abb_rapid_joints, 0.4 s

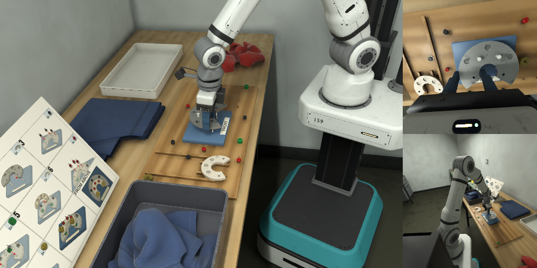R joints 40 24 118 -4 35 34, 412 -306 75, 1 -6 -100, -95 -32 1, 50. Torso joints 445. Base. Camera 1149 189 721, -64 -46 -62, -54 84 -6
MoveAbsJ [40.0,24.0,118.0,-3.9,35.3,34.5], vmax, fine, tool0;
g_MoveTo 50.0;
Set_torso [445.3];
Set_base [0.0,0.0,0.0];

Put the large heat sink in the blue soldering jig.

MoveAbsJ [39.8,25.0,118.3,-4.3,33.9,34.9], vmax, fine, tool0;
g_MoveTo 40.2;
